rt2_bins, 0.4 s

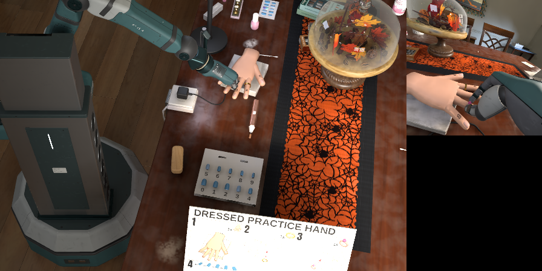R 33 -581 80, 34 -23 -91, -57 -82 0, 1, tips 16 35 124, 16 57 125, 6 44 70. Base. Camera -1275 -433 1615, 58 -3 -81, -2 -100 2

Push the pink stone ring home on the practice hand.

0 134 124 128 128 126 128 255 128 128 128 128 128 128 128 128 128 128 128 128
